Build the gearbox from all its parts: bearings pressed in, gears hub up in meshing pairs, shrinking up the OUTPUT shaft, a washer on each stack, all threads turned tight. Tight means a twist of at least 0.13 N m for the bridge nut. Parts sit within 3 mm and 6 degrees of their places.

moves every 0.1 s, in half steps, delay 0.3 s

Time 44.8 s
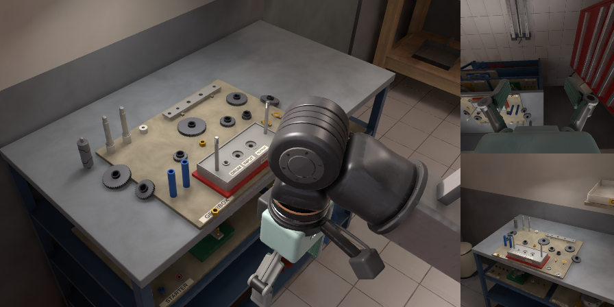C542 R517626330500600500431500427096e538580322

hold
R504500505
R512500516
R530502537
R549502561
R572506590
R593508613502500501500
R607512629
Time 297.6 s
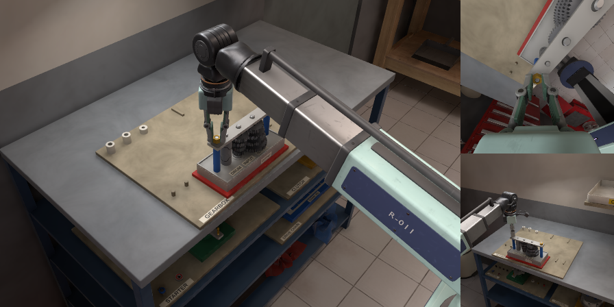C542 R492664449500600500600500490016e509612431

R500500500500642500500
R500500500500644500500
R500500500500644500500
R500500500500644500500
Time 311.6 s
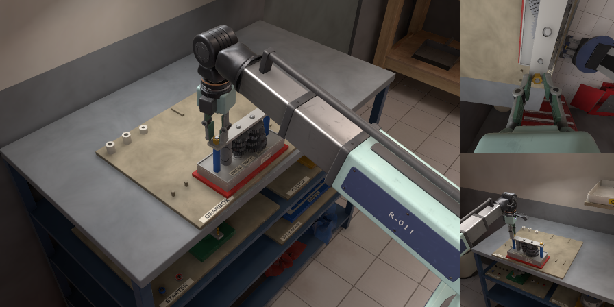C542 R492664449500600500592500460024e509612431

hold
R500500500500498500483
hold
hold
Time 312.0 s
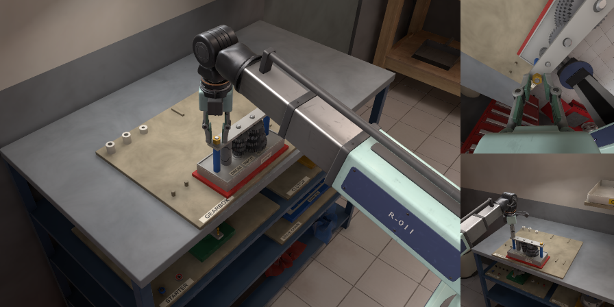C542 R492664449500600500600500496024e509612431

hold
hold
hold
R500500500500514500500
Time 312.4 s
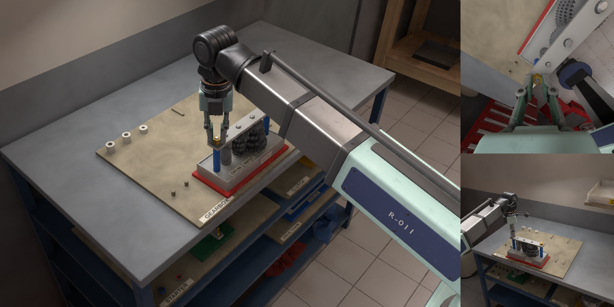C542 R492664449500600500600500497016e509612431

R500500500500536500500
R500500500500568500500
R500500500500602500500
R500500500500624500500
R500500500500636500500
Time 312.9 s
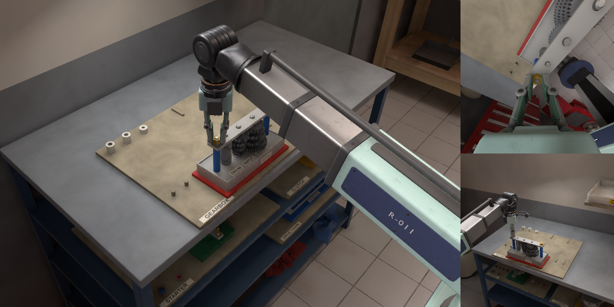C542 R492664449500600500600500490016e509612431

R500500500500642500500
R500500500500644500500
R500500500500644500500
R500500500500644500500
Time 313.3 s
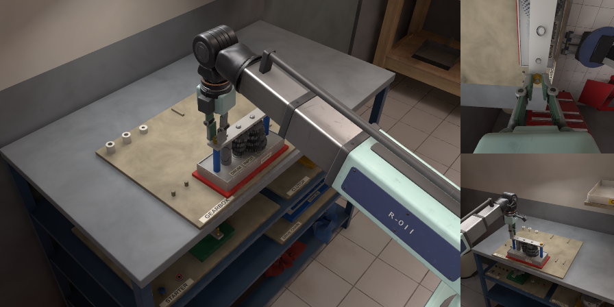C542 R492664449500600500576500435016e509612431

R500500500500644500500
R500500500500644500500
R500502500500644500500
R500502500500644500500
